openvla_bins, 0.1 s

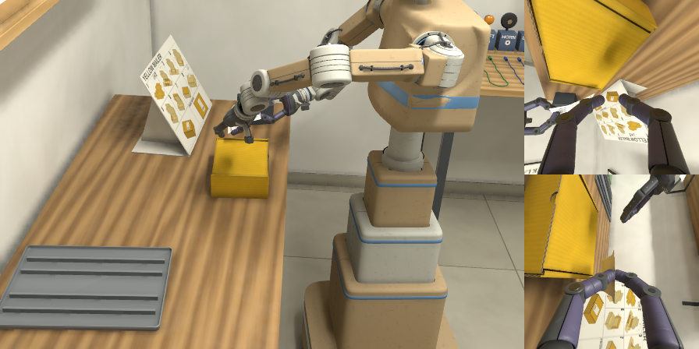R -9 -186 2143, -83 41 -39, -19 -85 -49, 0, tips 0 -2 144, 0 8 145. L -97 -120 1989, -33 35 88, -89 20 -41, 20, tips 0 18 146, 0 -18 146. Base. Camera 1048, 3 -87 -49

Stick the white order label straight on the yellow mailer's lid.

124 137 111 127 131 129 0 128 128 128 128 128 128 128 128 128 128 128 128 40 128 128 128 128 128 128 128 128 128
